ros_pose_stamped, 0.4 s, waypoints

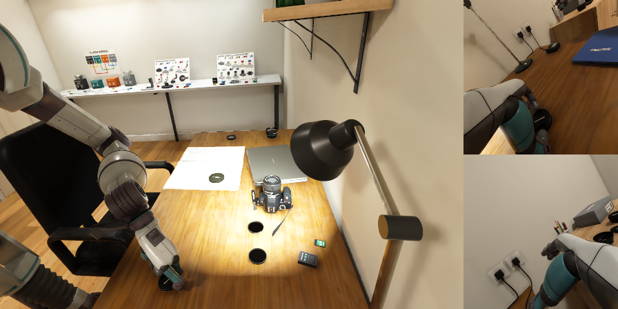R 460 -578 916, 88 32 -35, 39 -90 17, 119, tips 21 -14 152, 30 130 154, 6 130 155. L 400 -18 751, 3 -2 -100, -72 69 -4, 32, tips 22 -23 137, 24 -94 139, 9 -56 79. Base. Camera 571 -462 1348, 7 88 -47, 99 -13 -9
right_pose: {position: {x: 0.4597, y: -0.5777, z: 0.9161}, orientation: {x: -0.793, y: -0.215, z: -0.568, w: 0.046}}
right_gripper: {position: 0.1190}
right_thumb: {thumb_x: 0.0213, thumb_y: -0.0136, thumb_z: 0.1519}
right_index: {index_x: 0.0299, index_y: 0.1296, index_z: 0.1536}
right_middle: {middle_x: 0.0057, middle_y: 0.1303, middle_z: 0.1545}
left_pose: {position: {x: 0.3998, y: -0.0182, z: 0.7511}, orientation: {x: -0.393, y: 0.919, z: -0.017, w: 0.007}}
left_gripper: {position: 0.0318}
left_thumb: {thumb_x: 0.0223, thumb_y: -0.0228, thumb_z: 0.1371}
left_index: {index_x: 0.0239, index_y: -0.0937, index_z: 0.1390}
left_middle: {middle_x: 0.0086, middle_y: -0.0563, middle_z: 0.0790}
base: {forward: 0.0000, left: 0.0000, turn_left: 0.000}

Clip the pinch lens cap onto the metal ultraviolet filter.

right_pose: {position: {x: 0.4598, y: -0.5777, z: 0.9161}, orientation: {x: -0.793, y: -0.215, z: -0.568, w: 0.047}}
right_index: {index_x: 0.0300, index_y: 0.1295, index_z: 0.1536}
left_pose: {position: {x: 0.3994, y: -0.0183, z: 0.7502}, orientation: {x: -0.393, y: 0.919, z: -0.013, w: 0.011}}
left_gripper: {position: 0.0409}
left_thumb: {thumb_x: 0.0204, thumb_y: -0.0161, thumb_z: 0.1488}
left_index: {index_x: 0.0208, index_y: -0.1009, index_z: 0.1523}
left_middle: {middle_x: 0.0086, middle_y: -0.0543, middle_z: 0.0882}
base: {forward: -0.0001, left: -0.0002, turn_left: 0.000}
